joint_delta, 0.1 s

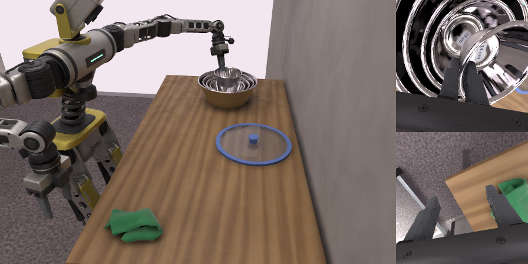R joints 91 113 -97 128 -94 86 -163, 232 -448 157, 0 0 -100, 4 100 0, 64. L joints 83 75 -92 38 -62 82 0, 409 637 151, 24 -28 -93, 60 -71 37, 10. Torso joints 437. Base. Camera 771 -956 767, -25 82 -52, 96 29 0

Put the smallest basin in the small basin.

R500501500500500500500500 L451497496509520451491490 B500500500
